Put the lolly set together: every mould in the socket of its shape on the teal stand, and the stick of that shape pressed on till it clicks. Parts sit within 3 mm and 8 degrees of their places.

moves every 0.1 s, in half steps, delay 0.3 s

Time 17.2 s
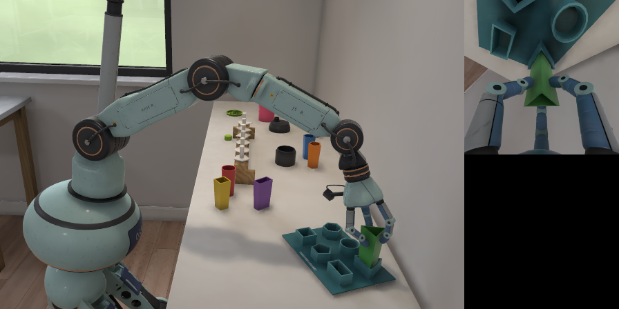C522 R588643476531592475590480538028t500477646i520510646m482511645e491559519

hold
Rt500506498i492495497m506497498
Rt500499500i499500500m501500500
Rt500498500i502501500m498501500
Rt500496500i503502500m497502500
Rt500493500i506504500m494504500
Ri506504500m493504500
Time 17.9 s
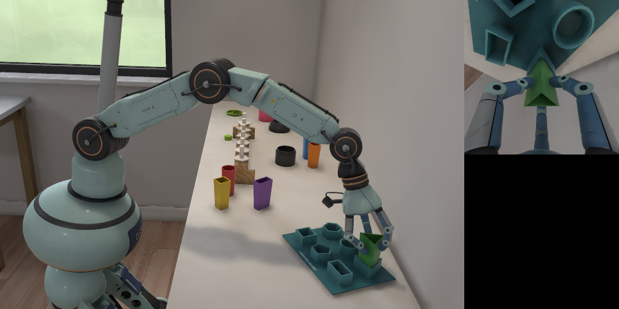C522 R588647476531592475590480538031t500476646i521511646m481511646e492561518

Rm495503500
Rm497502501
R500490500
R500472500
R497456503t500489500i509506500m491505500
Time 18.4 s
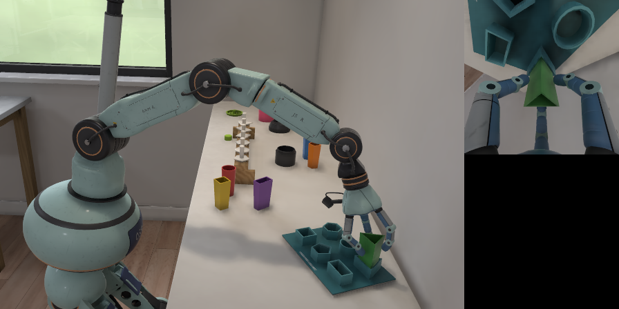C522 R588647476531592475590480538046t500468646i527515646m474515646e492561518

R494448507m491505500
R481450522
R460462547502500499500
R444472566
R436482578
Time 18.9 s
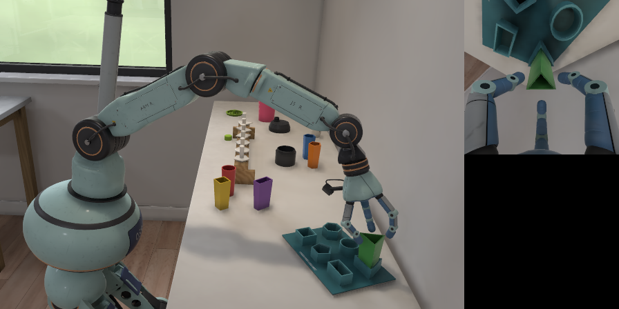C522 R587637477531592475590480538065t500459646i535520646m466520647e490557519

R431492582
R431498582503500501500
R429500583
R430500580502498499500
R432502580
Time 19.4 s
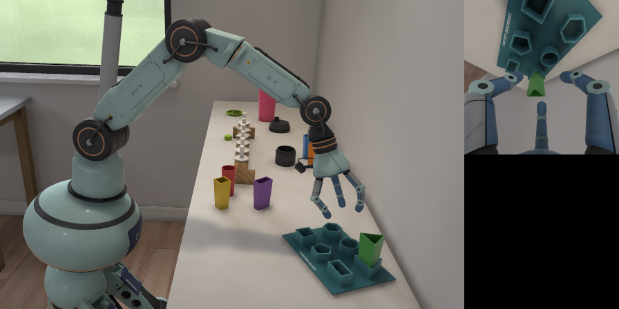C522 R571632496532591476590478538068t500457646i536521646m464521647e477538529

R433502581
R433502581
R433504581503500501500
R431504582
R431502582502500499500
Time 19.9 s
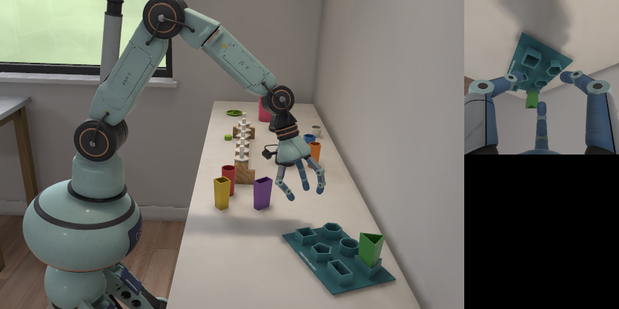C522 R551632519534591477589477539069t500457646i537521646m464521647e461526539

R433502581
R431502582
R432502580503500501500
R433502581
R432504584
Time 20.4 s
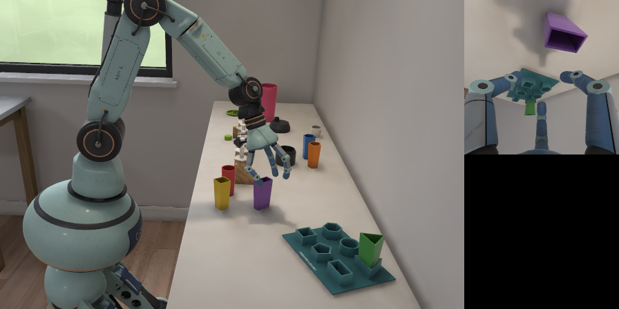C522 R532633542535591478589475538069t500457646i537521646m464521647e448519544

R431504582502500499500
R433504581
R437504576503498501500
R447502563
R462502547503500501500
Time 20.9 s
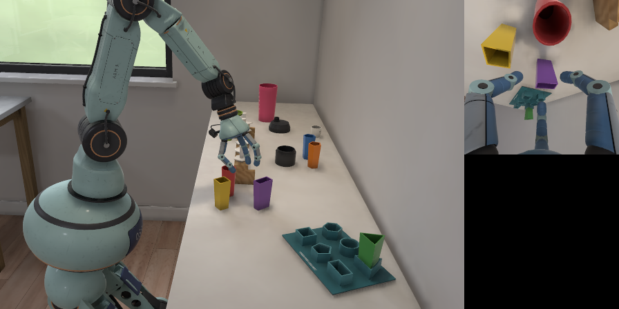C522 R512634564536591479589474538069t500457646i537521646m464521647e438516546

R477502530
hold
R499500503
hold
hold
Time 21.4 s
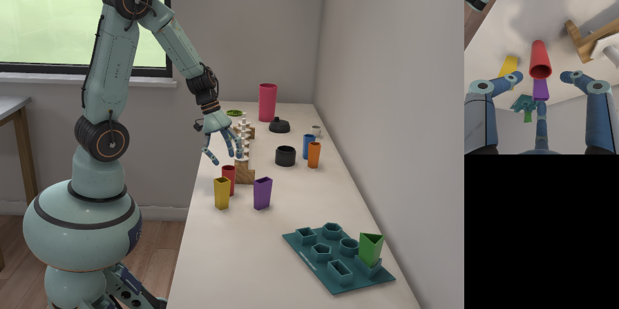C522 R501634577536591480588473539069t500457646i537521646m464521647e435515547

R501516497
R502532495
R503548497
R504558499t500504500i497498500m503498500
R502552499t500503500i496497500m505497499
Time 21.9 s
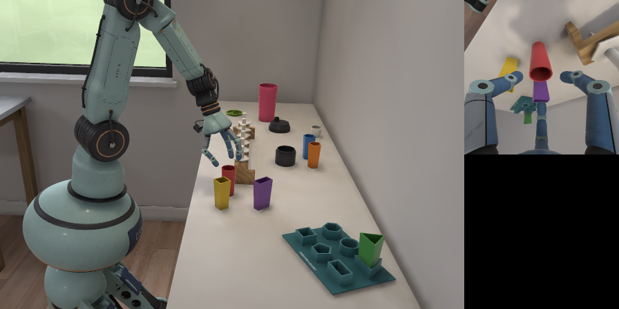C522 R501637576536591480589474538069t500457646i537521646m464521647e436516548

R499538498t500503500i497498500m503498500
R499520498t500504499i495497499m506497499
Rt500500501i500500501m500500501
Rt500500501
Rt500504501i496498501m503498501
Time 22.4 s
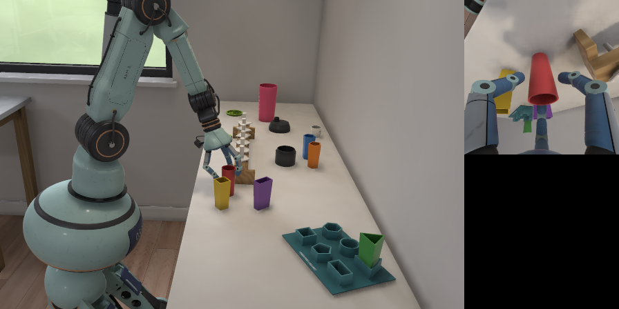C522 R502649576535591480589474538061t500461646i533519646m467519646e446519555

Rt500512500i490494500
Rm505497500
Rt500506500i495497500m505497500
Rm503498499
Rt500506498i493495497m507496498
Rt500511496i486491494m512493495
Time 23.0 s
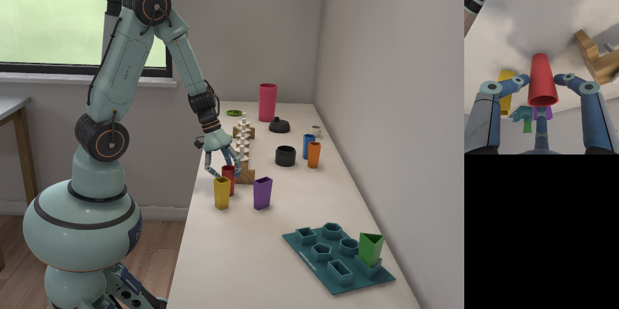C522 R502649576535591480589474538046t500470647i526515647m472516647e446519555

Rt500515494i482488491m515491493
Rm514492494
hold
hold
R498480501
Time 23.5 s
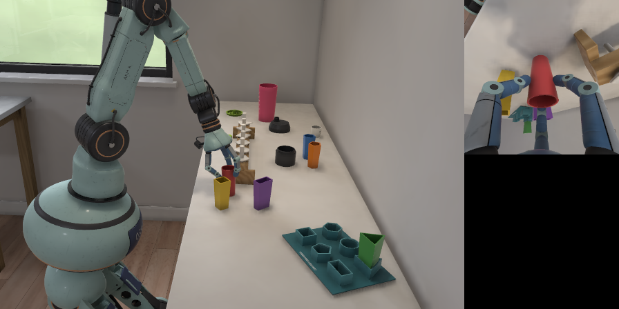C522 R502649576535591480589474538041t500472647i525515647m476514646e446519555

R500458500
R502434495
R509416490500498500500
R523414476501496502500
R537420462499494503500i484488493
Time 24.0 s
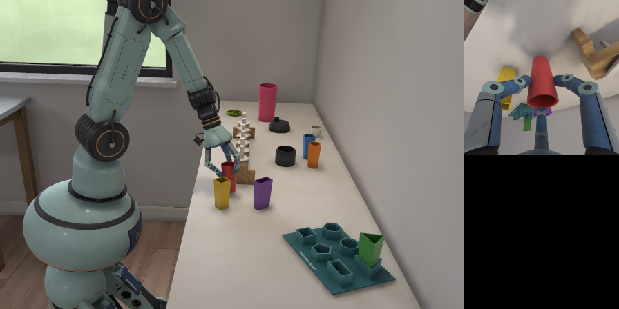C522 R502645576536591480589474538040t500472647i525515646m476514645e443518553

R552442446499492503500
R564468433499490503500
R570484426499490503500i484487492m512493495
R572490425498490501500
R573492423498488501500
